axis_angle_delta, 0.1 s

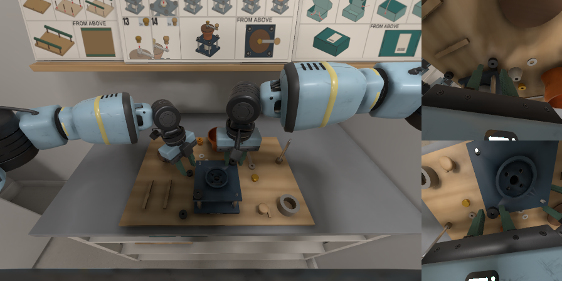R 458 -71 970, 0 0 -100, -1 100 0, 32. L 476 79 909, -16 -21 -97, 80 -61 0, 37. Base. Head 0 46. Camera 177 0 1351, 70 0 -72, 0 -100 0

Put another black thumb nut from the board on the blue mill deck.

right position: 0.0 0.1 0.7; rotation: 0.00 0.00 1.00 0.5; gripper: 3.7
left position: 0.0 -0.1 -0.7
base: 0.0 0.0 0.0
head: 0.0 -0.1
